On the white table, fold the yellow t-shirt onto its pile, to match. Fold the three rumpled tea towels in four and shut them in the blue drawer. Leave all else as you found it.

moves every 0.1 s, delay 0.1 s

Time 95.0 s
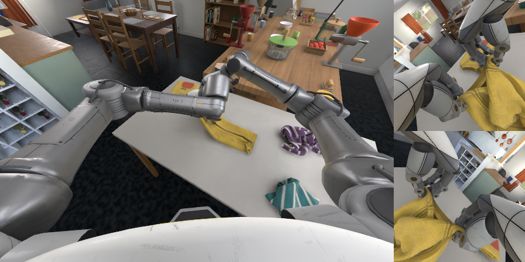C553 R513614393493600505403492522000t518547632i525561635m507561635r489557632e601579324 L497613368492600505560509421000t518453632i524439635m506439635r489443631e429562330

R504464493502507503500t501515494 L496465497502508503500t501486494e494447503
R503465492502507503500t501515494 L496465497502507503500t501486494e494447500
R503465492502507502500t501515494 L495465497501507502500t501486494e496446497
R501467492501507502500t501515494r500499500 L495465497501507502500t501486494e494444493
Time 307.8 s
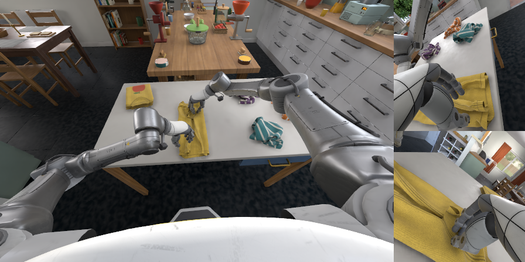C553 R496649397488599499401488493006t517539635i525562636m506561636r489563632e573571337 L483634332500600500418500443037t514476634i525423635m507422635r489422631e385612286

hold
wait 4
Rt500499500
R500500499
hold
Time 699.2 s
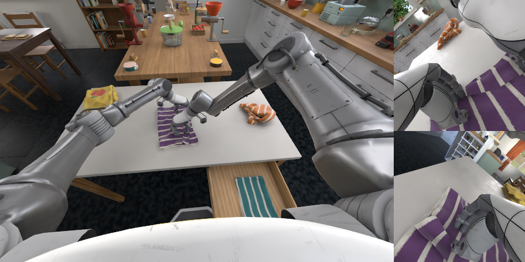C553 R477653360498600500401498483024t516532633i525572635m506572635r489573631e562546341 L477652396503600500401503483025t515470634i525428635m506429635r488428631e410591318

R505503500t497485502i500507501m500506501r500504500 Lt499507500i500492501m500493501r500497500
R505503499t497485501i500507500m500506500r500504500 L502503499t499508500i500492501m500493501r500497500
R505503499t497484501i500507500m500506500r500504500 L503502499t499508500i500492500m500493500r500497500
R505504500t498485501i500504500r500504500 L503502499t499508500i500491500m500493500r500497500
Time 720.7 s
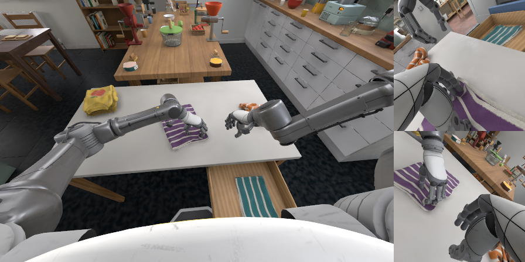C553 R541628344499600499457500590039t514523634i525578635m506579635r489579631e625528308 L496653357502600500400502506062t512489633i525410635m506411635r488413631e400598310

L502502498t499504501i500498501m500496501r500499500
L502502498t499504501m500496501
L502502499t500500501i500501500m500499500r500498500
L502502499t500501500i500497500m501497500r500495500
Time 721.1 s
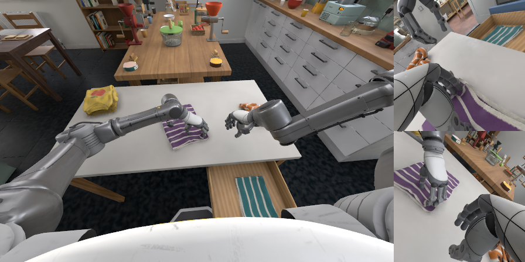C553 R541628344499600499457500590039t514523634i525578635m506579635r489579631e625528308 L497652357502600500400502506067t512492634i525408635m506409635r488410631e400598310

L502501499m501496500
L503501498t500502500i500493500m501493501r500495500
L503501498t500502500i500494500m500497500
L502502498t500502500i500494500m500498500r500497500
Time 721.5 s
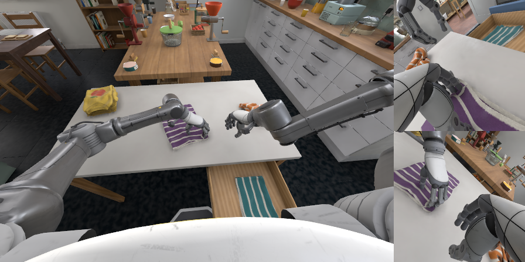C553 R541628344499600499457500590039t514523634i525578635m506579635r489579631e625528308 L498653357502600500400502506073t511494634i525406635m507405635r488405631e401598310

L502502499t500502500m499498500r500497500
L502501499t500503500m499495500r500496500
L502501499t499503500i500499500m500493500r500496500
L502502499i500499500
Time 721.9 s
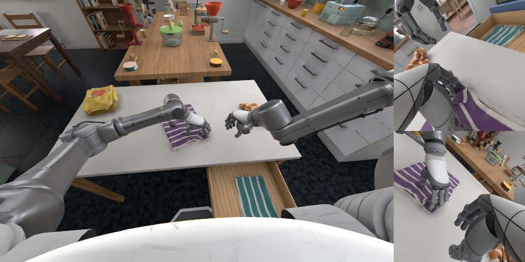C553 R541628344499600499457500590039t514523634i525578635m506579635r489579631e625528308 L499653357502600500400502506082t511499634i525400635m506402635r488400631e402598311

L502502499t499504500i500497500m500493500r500496500
L502502499m500493500
hold
Lt500502500
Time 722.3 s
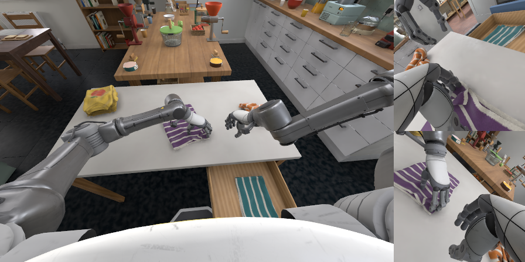C553 R541628344499600499457500590039t514523634i525578635m506579635r489579631e625528308 L500653357502600500400502506089t510502634i525397636m506396635r488396631e403598311

Lt500501500
hold
Lm500498500
Lm500499500
Lt500500501
Lm500500501
L499499499
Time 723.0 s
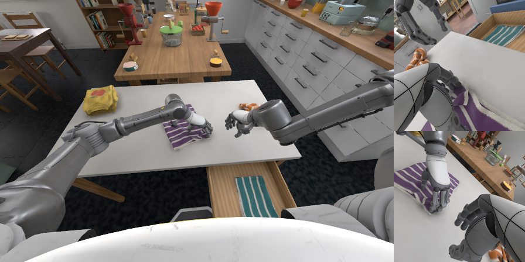C553 R541628344499600499457500590039t514523634i525578635m506579635r489579631e625528308 L500653357502600500400502506091t510503634i525397635m506394635r488396631e403598311

Lt500495500i500503500m500502500r500503500
L499498499t500487501i499507501m500505500r500505500
L499495498t500479501i499511501m500507500
L499494498t500482500i499510501m500506500r500504500
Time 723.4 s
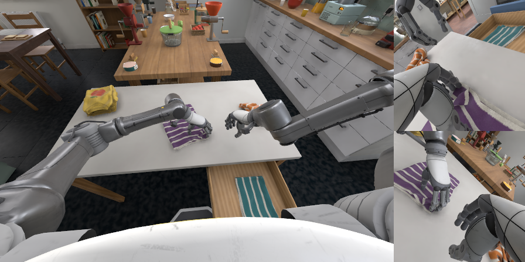C553 R541628344499600499457500590039t514523634i525578635m506579635r489579631e625528308 L500652357502600500400502506074t512491636i524404636m506398636r488400631e403598311

L499493499t499493499i500504500r500504500
L499493499t498501498i500502499m500503499r500506500
L499493499t497517499i501490499m500497500r500496500
L499493499t500501499i501497499m500503500r500502500
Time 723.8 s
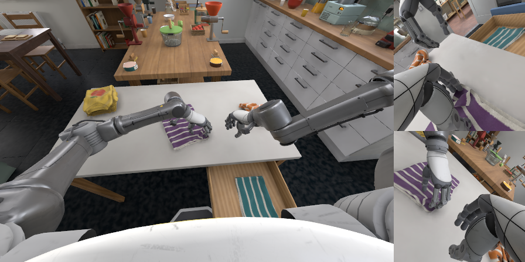C553 R541628344499600499457500590039t514523634i525578635m506579635r489579631e625528308 L500650357502600500400502506063t513485635i524409636m506403635r488405631e402597311

L498493499t501494499i501503499m500506500r500505500
L497493499t501492500i500510500m500511500r500511500
L497493498t501494500i500511500m500511500r500511500
L496494498t501493500i500511500m500511500r500511500
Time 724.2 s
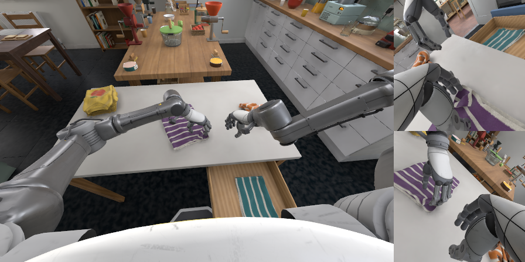C553 R541628344499600499457500590039t514523634i525578635m506579635r489579631e625528308 L500647357502600500400502506058t513484634i525411635m506410635r488411631e402596312

L495496499t502491500i500511500m500511500r500511500
L495498499500501499500t501491500i500511500m500511500r500511500
L494499500t501491500i500511500m500511500r500510500
L493500500500501500500t501496500i500505500m500505500r500505500
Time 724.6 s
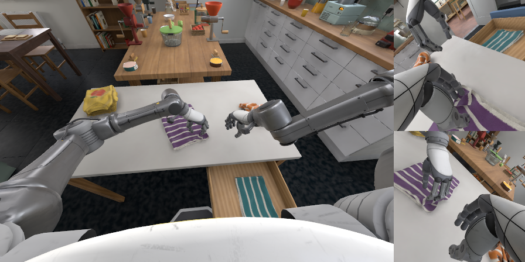C553 R541628344499600499457500590039t514523634i525578635m506579635r489579631e625528308 L498646357503600500400503507031t515473634i525427635m506425635r488426631e400595311

L493500500t501497500i500504500m500505500r500504500
L495500500t500501500i500501500m500501500
L496499500t500495499i499504499m500502499
L497499500t500499500i500501500m500501500
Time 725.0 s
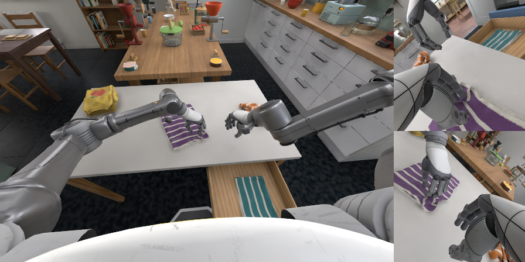C553 R541628344499600499457500590039t514523634i525578635m506579635r489579631e625528308 L495646357503600500400503508024t515471634i525431635m506429635r488430631e399595311

Lt500498500i500501500m500501500
Lt500492498i500504499m500503499
Lt500499500i500499500m500501500
hold
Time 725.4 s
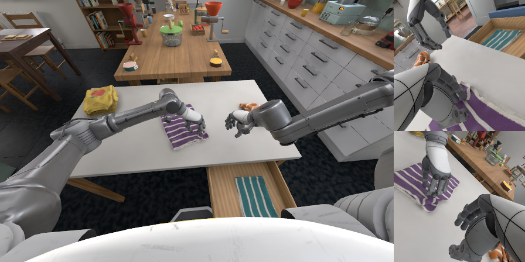C553 R541628344499600499457500590039t514523634i525578635m506579635r489579631e625528308 L495646357502600500400502508016t516465633i525434635m506432635r488430631e398595311

Lm500499501
hold
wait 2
L501504498
L502509498500501500500
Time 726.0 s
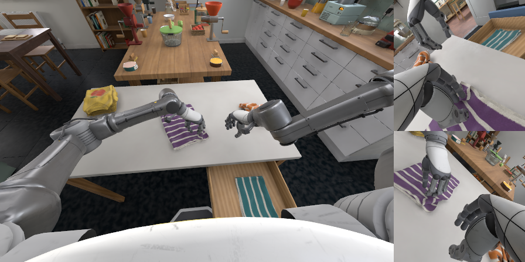C553 R541628344499600499457500590039t514523634i525578635m506579635r489579631e625528308 L495647357502600500400502508021t515468634i525431635m506431635r488430631e399595311

L502511498
L502510499
L501506499
hold
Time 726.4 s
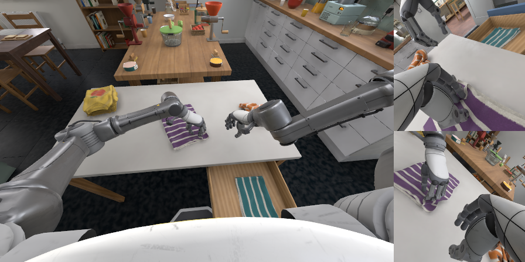C553 R541628344499600499457500590039t514523634i525578635m506579635r489579631e625528308 L497651357502600499400502509021t515468634i525431635m506431635r488430631e400597310

hold
hold
L499500499
hold
L499501499
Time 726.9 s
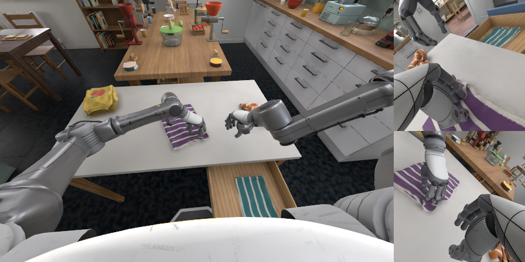C553 R541628344499600499457500590039t514523634i525578635m506579635r489579631e625528308 L496651357502600500400502509021t515468634i525431635m506431635r488430631e400597310

hold
L500500499
L500500499
L499501499
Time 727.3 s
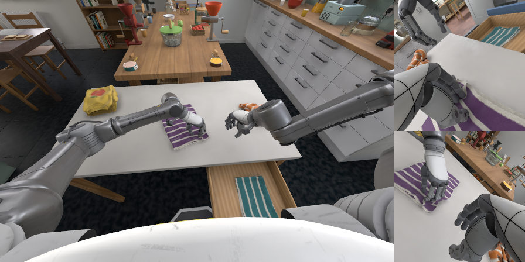C553 R541628344499600499457500590039t514523634i525578635m506579635r489579631e625528308 L497652357502600500400502509021t515468634i525431635m506431635r488430631e401597310

hold
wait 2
L500500499t500503500i500497500m500497500r500497500
L501501499
L502501498t499503500i500495500m500497500r500497500
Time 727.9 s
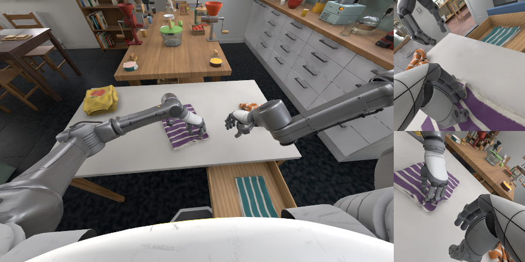C553 R541628344499600499457500590039t514523634i525578635m506579635r489579631e625528308 L497652357502600500400502509023t515469634i525430635m506429635r488429631e401598310

L502501498t499504501i500494501m500497500r500497500
L503501499t499505500i500493501m500497500r500497500
L503501499t499506500i500493501m500496500r500496500
L502501499r500498500
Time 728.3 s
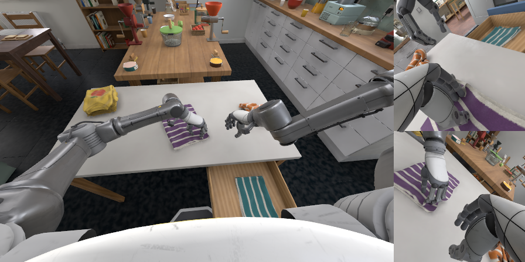C553 R541628344499600499457500590039t514523634i525578635m506579635r489579631e625528308 L498652357502600500400502509030t515473634i525426635m506426635r488425631e402598311

L502501499t499506500i500492500m500496500r500496500
L502501499
L502501498501500501500t499508500i501490500m500496500r500496500
L502502498
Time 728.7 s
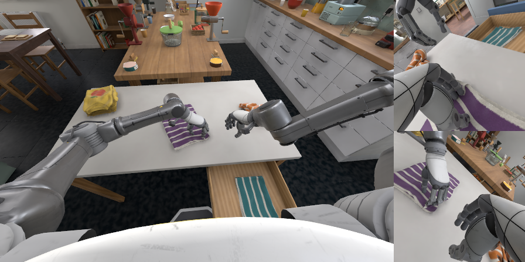C553 R541628344499600499457500590039t514523634i525578635m506579635r489579631e625528308 L499652357502600500400502509041t514478634i524420635m506421635r488421631e403598311

L502502499500500500500t499508500i501491500m500496500r500496500
L502501499t499507500m500496500
L502502498t499508500i500490501m500494500r500495500
L502502498i500492501
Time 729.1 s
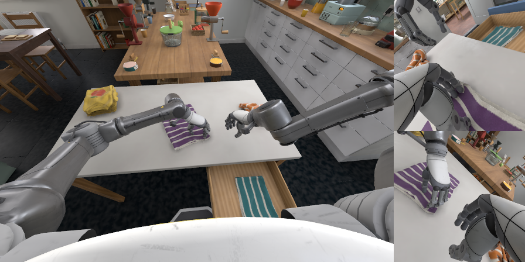C553 R541628344499600499457500590039t514523634i525578635m506579635r489579631e625528308 L500652357502600500400502509051t513483634i525414635m506418635r488417631e403598311

L502502498t499507500i500492500m500494500r500496500
L502502498t499507500i500492500m500494500r500496500
L502502498t499504500i500493500m500494500r500496500
L502502498t499504500i500492500m500493500r500495500
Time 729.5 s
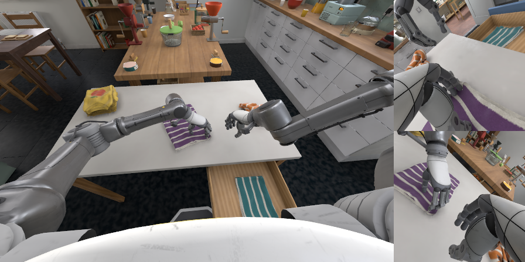C553 R541628344499600499457500590039t514523634i525578635m506579635r489579631e625528308 L501652357502600500400502509064t512490634i525408635m506411635r488412631e404598312

L502502498t499504500m500494500
L502502498t499506500i501491499m500494500r500496500
L502502499t499506500m500495500r501497500
L502503499t499508500i501492499m500494500r501495500
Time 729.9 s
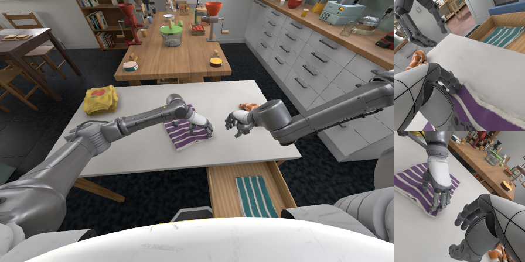C553 R541628344499600499457500590039t514523634i525578635m506579635r489579631e625528308 L502652357502600500400502509073t512493634i525402635m506404635r488406631e405599312

L502502499t499507500
L501502499t499508499i500496500m500493500r500495500
L501502499t499507499i500502501
R499499499 L501502499t499509499i499502501m500492500r500496500
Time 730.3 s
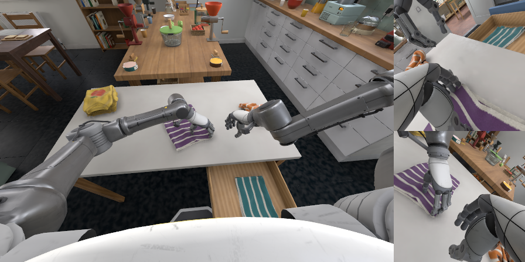C553 R541628344499600499457500590039t514523634i525578635m506579635r489579631e625528308 L504653357502600500400502509084t511498634i525395635m506401635r489401632e406599312

L502502498i499503501m500492500
hold
hold
Lt500493501i500503500m500503500r500503500
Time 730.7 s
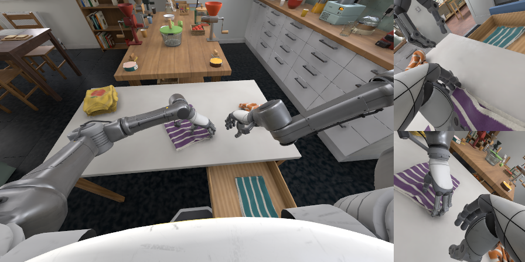C553 R541628344499600499457500590039t514523634i525578635m506579635r489579631e625528308 L505653357502600500400502509092t510504633i525398636m506393635r489398632e407599312

L499502499t501483502i500507501m500508501r500504500
Lt501475501i500511501m500510500
Lt501476501
Lt500483500i500506500m500505500r500503500
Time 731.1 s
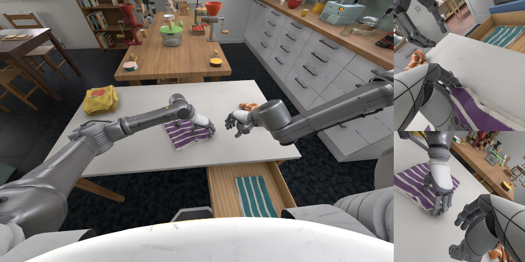C553 R541628344499600499457500590039t514523634i525578635m506579635r489579631e625528308 L505653357501600501400501509073t511493635i525406637m506401635r489402632e407598313

Lt500492499i500503499m500504500r500506500
Lt499497499i500501499m500504500r500507500
Lt500497499i500502499m500505500r500507500
Lt500497499m500504500r500507500
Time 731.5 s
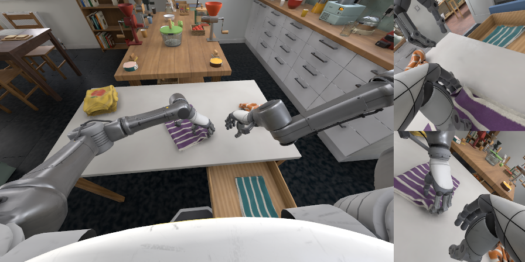C553 R541628344499600499457500590039t514523634i525578635m506579635r489579631e625528308 L504653357501600501400501509062t512487634i524410636m506406635r489407632e407598313

Lt500497500m500504500r500506500
Lt500497500i500501500r500505500
Lm500502500
L500499499500500500500t500498500
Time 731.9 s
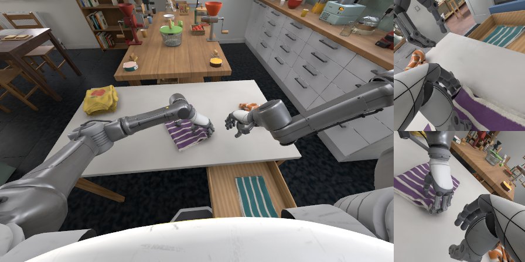C553 R541628344499600499457500590039t514523634i525578635m506579635r489579631e625528308 L505653357501600501400501509060t512487634i524412635m506411635r489415632e407598313

L502497498500500499500t499500500i500498500m500498500r500497500
L504494498499500498500t499505500i500494500m500494500r500491500
L503489498499499498500t499508500i500492500m500492500r500488500
L502484498t499507500r500490500
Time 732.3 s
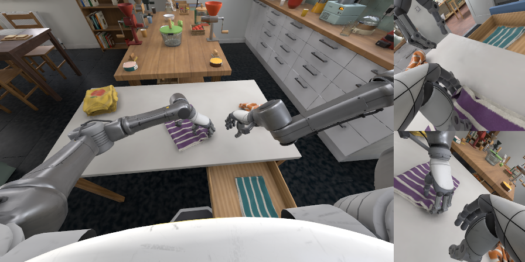C553 R541628344499600499457500590039t514523634i525578635m506579635r489579631e625528308 L506651356502600500400502508065t512489634i524408635m506408635r489410632e407598313

L500483499500500499500
L498483500
L496484501
L495485501
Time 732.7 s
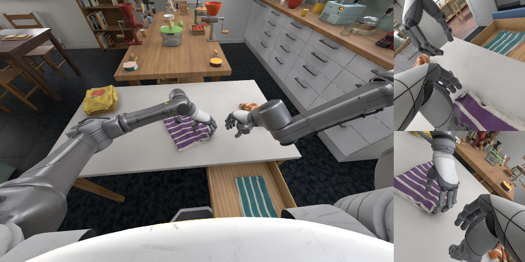C553 R541628344499600499457500590039t514523634i525578635m506579635r489579631e625528308 L506644357503600500400503508074t511494634i524404635m506403635r489403632e406595314

L495488501
L495492501
L497496500
L499498499
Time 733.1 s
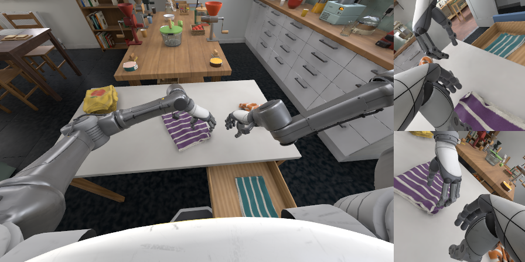C553 R541628344499600499457500590039t514523634i525578635m506579635r489579631e625528308 L504640357503600500400503508074t511494634i524404635m506403635r489403632e405593315

hold
hold
R498499500 L495498500500496500500t500497500i500502500m500502500r500501500
R497499501 L491496501500492500500t501494500i500505500m500505500r500504500
R496499503 L486494503500488500500
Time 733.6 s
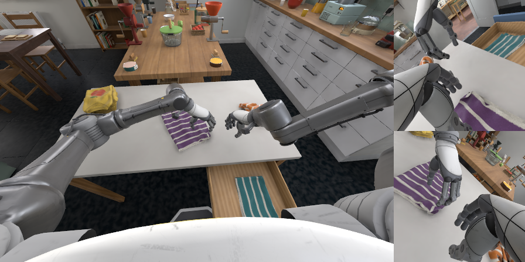C553 R541628344499600499457500590039t514523634i525578635m506579635r489579631e625528308 L504640358503600499400503506074t511494634i524404635m506404635r489403632e404593314

R495500504 L484493504500486501500t501495500i500505500m500505500r500504500
R494500505500499500500 L483494504500485501500t500498500i500501500m500501500r500505500
R494500505 L483494505500484500500t500492500i500505500m500502500
R493500506 L484494504500484500500t500499500i500501500m500502500r500501500
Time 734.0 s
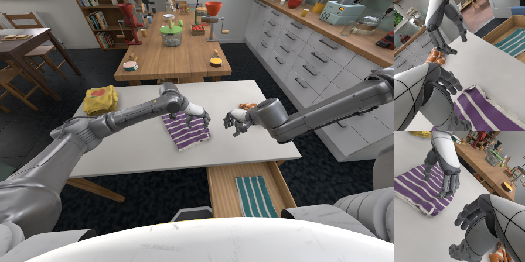C553 R539628346499600499456501590039t514523634i525578635m506579635r489579631e623528310 L497637360502600500401502483062t512488634i524410635m506409635r489409632e397594310

R493500506501500500500 L484495504500484501500t500494500i500504500m500503500r500501500
R492500506501499500500 L485495504500484501500t500503500i500499500m500501500
R492500506 L486495503500484501500
R492500506 L486496503500484501500
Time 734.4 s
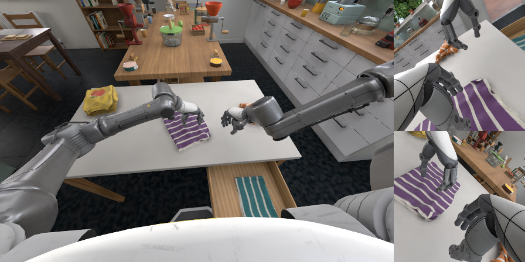C553 R536629349499600499455500589039t514523634i525578635m506579635r489579631e620529313 L490635362501600500408501460056t513484634i524412635m506411635r489410632e392596306

R492501506 L486496503500485500500
R492501507501499499500 L486497503500485500500
R491500507 L487498503500484501500t500498500i500502500m500502500r500502500
R491500507 L488499502500484501500t501495500i500505500m500505500r500505500
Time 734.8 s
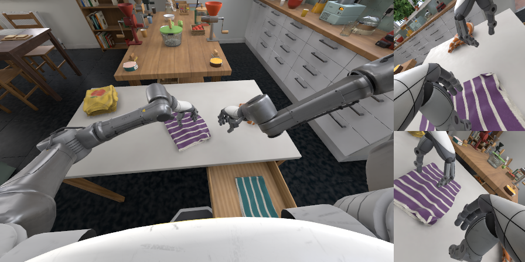C553 R533629353500600500454500589039t514523634i525578635m506579635r489579631e616529317 L485634364501600499420501440059t512487634i524411635m506411635r489411632e390599303

R491501507500500501500e489499509 L489500502500484500500m500508500
R491501507500499501500e490500508 L489499502500484500500t501496500i500505500m500505500r500505500
R490500508500499501500e490502508 L489500502500484499500t501496500i500505500m500505500r500505500
R490500508 L490500502500485499500i500505500r500505500
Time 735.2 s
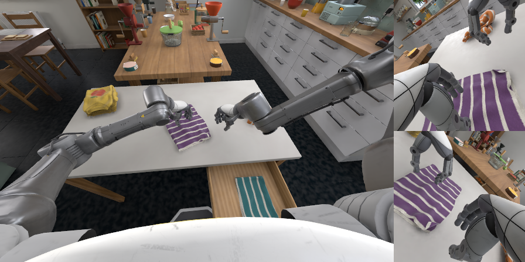C553 R529630356499600500454500589039t514523634i525578635m506579635r489579631e613529320 L480634365501600499437500422047t513482634i524417635m506418635r489416632e390603300

R490501508500500501500 L490500501500485499500t501497500
R490501508500499502500 L490500501500484499500t500498500
R489501508 L490500501500484499500t500492499i500505499m500503499
R488501509500499501500 L490501501500484499500t500499500i501500500m500501500
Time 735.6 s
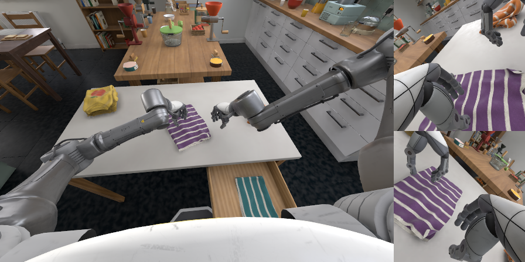C553 R525631360497600499453500588039t514523634i525578635m506579635r489579631e610530322 L476634366503600499455501411041t514478634i524421635m506421635r489420632e391607297

R488501509499499501500 L490501501500484499500t500495500i500503500m500502500
R487501509 L491502501500485500500t500503501i500498501m500499501
R486502509500500502500 L492502501500485500500
R486502510 L492502501500484499500i500498500e506506499
